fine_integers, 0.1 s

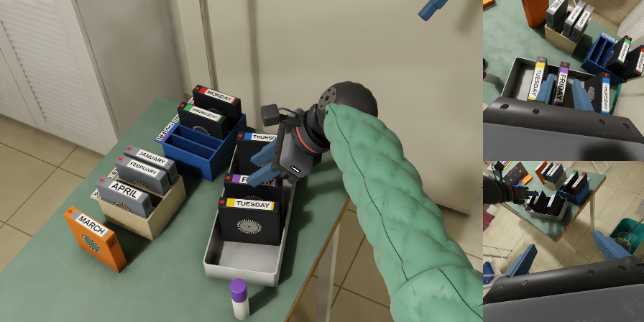R 807 -99 271, 41 64 -65, 75 -65 -16, 110. L 926 283 140, 65 21 -74, 31 -95 0, 36. Camera 605 829 887, 36 -56 -75, -88 -47 -7
80658,-9883,27150,-23012,-9529,-9437,11000,92620,28288,13961,-27938,-4393,-10916,3577

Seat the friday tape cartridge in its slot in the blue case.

80672,-9861,27135,-23011,-9520,-9442,11000,92630,28327,11881,-27941,-4390,-10914,3577
